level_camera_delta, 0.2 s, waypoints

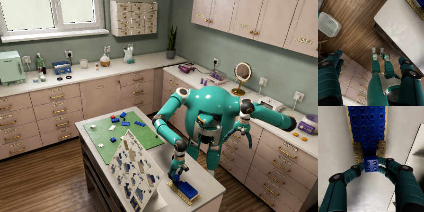R 155 1047 970, -3 100 -2, -77 -4 -64, 26, tips 0 -21 145, 12 22 146, -12 22 146. L 509 840 1061, 0 100 0, -96 0 28, 126, tips 0 75 145, 12 -74 147, -12 -74 147. Base. Camera 1105, 3 50 86, 100 -5 0

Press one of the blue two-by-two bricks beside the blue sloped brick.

R502502498500500503486t500523490i500481493m500481494 L500500500500500499500 B500500500
